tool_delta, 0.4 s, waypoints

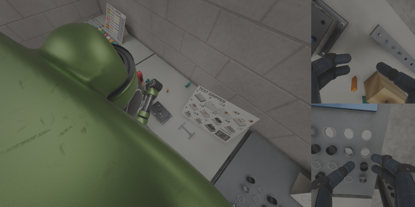R 619 709 -434, 0 100 0, -63 0 -78, 30, tips 0 -24 146, 12 23 146, -12 23 146. L -92 801 440, -10 99 2, -96 -10 25, 42, tips 0 31 131, 12 -28 131, -12 -29 131. Base. Camera 889, 0 90 43, 100 0 0

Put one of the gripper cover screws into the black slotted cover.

R499499500500500500501t500500500i500501500m500501500 L536542553494502479482t500488496i500509499m500510499 B501500500
